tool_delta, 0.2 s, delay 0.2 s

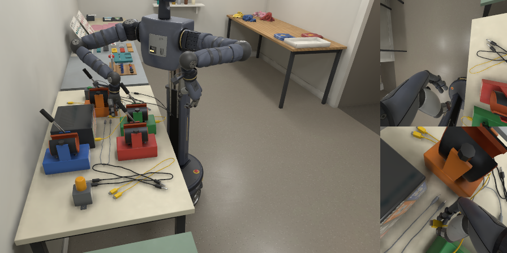R -432 841 1486, 12 80 -58, -30 59 75, 11, tips 14 28 125, 25 54 127, 6 53 125, -10 41 63, -22 39 57. L -8 580 1169, -43 74 52, -74 -62 27, 27, tips 15 -26 124, 24 -68 126, 6 -68 125, -10 -40 66, -22 -39 60. Base. Camera 1711, 2 52 85, 100 -4 0

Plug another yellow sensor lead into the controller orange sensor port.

R500500500500500500489t501507499i499494498m501499499r500500500l500500500 L500500500500500500501t500500500i500499500m500499501r500500500l500500500
